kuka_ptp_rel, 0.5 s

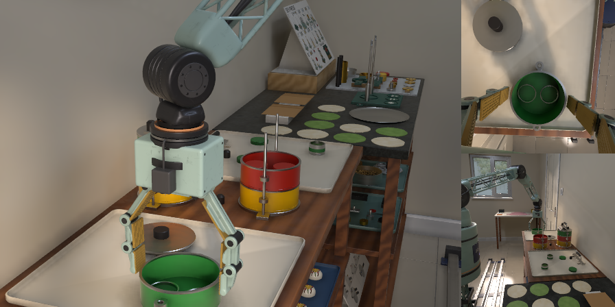R joints -53 68 65 0 47 -32, 636 789 46, 0 0 -100, -100 9 0, 153. Torso joints 222. Camera 265 1656 573, 30 -90 -31, -95 -32 2

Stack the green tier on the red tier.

PTP_REL {A1 0.03, A2 -0.29, A3 0.06, A4 0.00, A5 0.29, A6 -0.03}
GRIP(127.4)
